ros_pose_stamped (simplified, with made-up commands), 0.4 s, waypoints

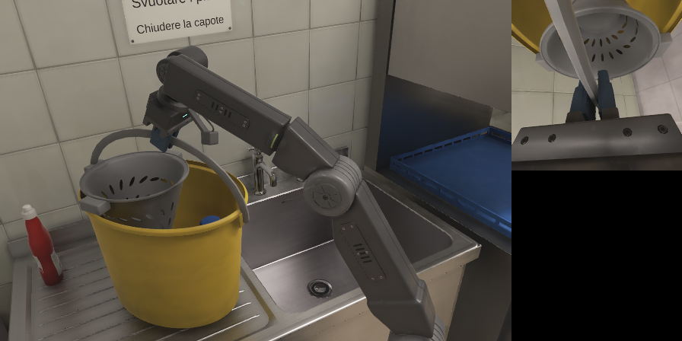R 441 293 710, 38 30 -87, -62 79 0, 8. Camera -319 418 1038, 81 -35 -48, -42 -91 -5
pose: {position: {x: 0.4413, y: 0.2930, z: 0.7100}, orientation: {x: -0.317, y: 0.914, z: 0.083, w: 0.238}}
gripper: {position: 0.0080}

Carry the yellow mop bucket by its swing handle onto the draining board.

pose: {position: {x: 0.4395, y: 0.3138, z: 0.6945}, orientation: {x: -0.319, y: 0.915, z: 0.082, w: 0.232}}
gripper: {position: 0.0000}
